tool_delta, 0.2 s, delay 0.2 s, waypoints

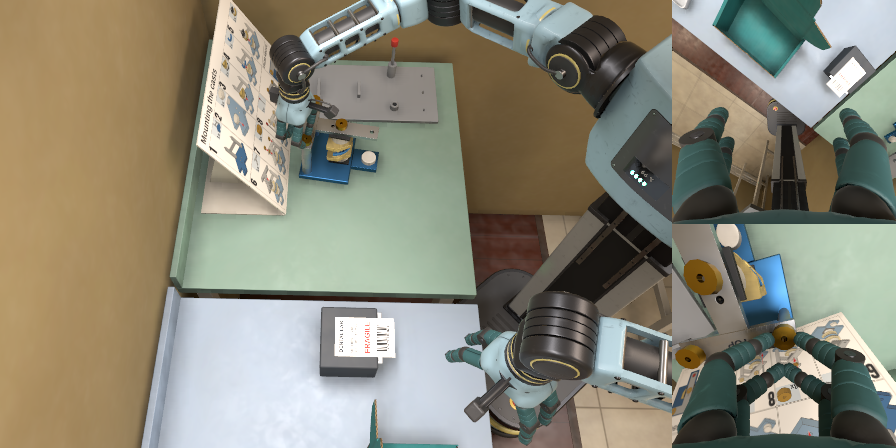R -63 996 747, 0 100 0, -37 0 -93, 18, tips 18 -17 130, 19 18 131, -19 5 126, -19 -5 126. L 227 754 164, 0 100 0, -63 0 78, 112, tips 19 66 131, 19 -66 131, -19 -66 131, -19 66 131. Camera 1139, 2 88 47, 100 -2 0

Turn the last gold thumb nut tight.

R501496499501500531486t500526487i500462477m500478484r500522484 L500499500500500498500
